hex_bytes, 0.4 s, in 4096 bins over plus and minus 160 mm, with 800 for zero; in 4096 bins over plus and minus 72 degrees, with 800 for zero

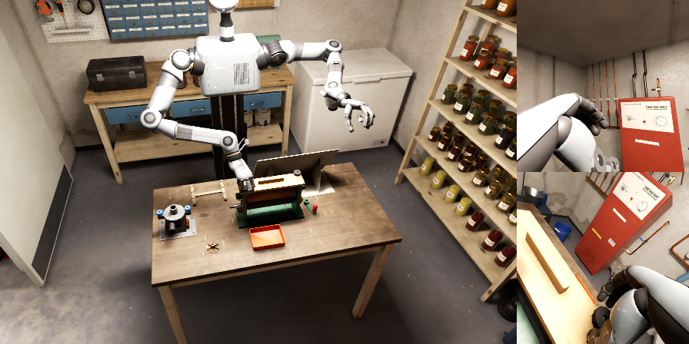R -47 1040 1073, 0 100 -1, 55 -1 -83, 43, tips 17 17 123, 26 75 124, 6 76 124, -13 41 63. L 396 738 1101, 5 58 -81, -72 58 37, 45, tips 17 -16 123, 26 -77 125, 6 -77 125, -13 -40 67. Base. Camera 1288, 1 66 75, 100 -1 0

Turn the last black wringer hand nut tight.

7FA7D37FF8088013949308008008008008008008008008008008008008008008008008008008848008008008008008008008008008008008007FF8007FD
